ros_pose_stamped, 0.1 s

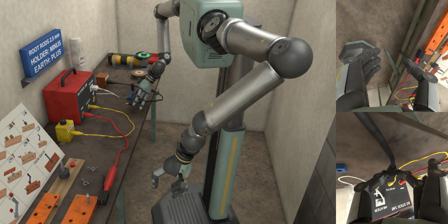R 340 -290 55, 63 19 -76, -12 98 15, 16, tips 0 -17 144, 23 85 142, 0 16 146, -23 82 144. L 305 471 142, 32 -12 -94, 93 -12 34, 51, tips 0 36 145, 23 -35 146, 0 -34 147, -23 -33 147. Base. Camera 463 1185 900, -18 -83 -53, -98 20 3
right_pose: {position: {x: 0.3396, y: -0.2902, z: 0.0550}, orientation: {x: -0.030, y: 0.936, z: 0.090, w: 0.338}}
right_gripper: {position: 0.0157}
right_thumb: {thumb_x: 0.0000, thumb_y: -0.0173, thumb_z: 0.1439}
right_index: {index_x: 0.0230, index_y: 0.0851, index_z: 0.1424}
right_middle: {middle_x: 0.0000, middle_y: 0.0161, middle_z: 0.1462}
right_ring: {ring_x: -0.0230, ring_y: 0.0819, ring_z: 0.1438}
left_pose: {position: {x: 0.3045, y: 0.4708, z: 0.1416}, orientation: {x: 0.744, y: 0.645, z: 0.085, w: 0.152}}
left_gripper: {position: 0.0515}
left_thumb: {thumb_x: 0.0000, thumb_y: 0.0355, thumb_z: 0.1448}
left_index: {index_x: 0.0230, index_y: -0.0345, index_z: 0.1465}
left_middle: {middle_x: 0.0000, middle_y: -0.0337, middle_z: 0.1469}
left_ring: {ring_x: -0.0230, ring_y: -0.0334, ring_z: 0.1466}
base: {forward: 0.0000, left: 0.0000, turn_left: 0.000}

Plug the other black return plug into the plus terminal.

right_pose: {position: {x: 0.3794, y: -0.3053, z: 0.0657}, orientation: {x: 0.064, y: 0.934, z: 0.092, w: 0.339}}
right_gripper: {position: 0.0011}
right_thumb: {thumb_x: 0.0000, thumb_y: 0.0146, thumb_z: 0.1259}
right_index: {index_x: 0.0230, index_y: 0.0850, index_z: 0.1424}
right_middle: {middle_x: 0.0000, middle_y: -0.0329, middle_z: 0.1102}
right_ring: {ring_x: -0.0230, ring_y: 0.0814, ring_z: 0.1440}
left_pose: {position: {x: 0.3047, y: 0.4714, z: 0.1412}, orientation: {x: 0.744, y: 0.645, z: 0.085, w: 0.152}}
left_gripper: {position: 0.0520}
left_thumb: {thumb_x: 0.0000, thumb_y: 0.0359, thumb_z: 0.1448}
left_index: {index_x: 0.0230, index_y: -0.0348, index_z: 0.1465}
left_middle: {middle_x: 0.0000, middle_y: -0.0345, middle_z: 0.1468}
left_ring: {ring_x: -0.0230, ring_y: -0.0338, ring_z: 0.1467}
base: {forward: -0.0001, left: 0.0000, turn_left: 0.000}
